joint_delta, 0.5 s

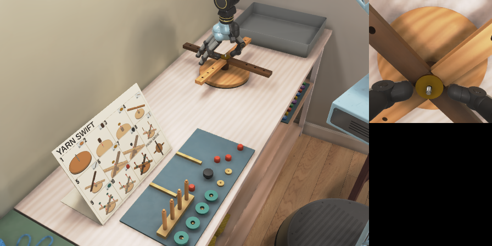R joints 4 53 4 89 -11 38 -50, 804 -38 97, 1 -6 -100, 54 84 -5, 46, tips 0 -36 159, 30 115 164, 0 34 161, -30 116 164. Torso joints 581. Base. Camera -171 1125 1006, 55 -52 -65, -69 -73 -1

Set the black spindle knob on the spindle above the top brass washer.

R502484502504501512498503t500498500i500510493m500501500r500508493 B500500500
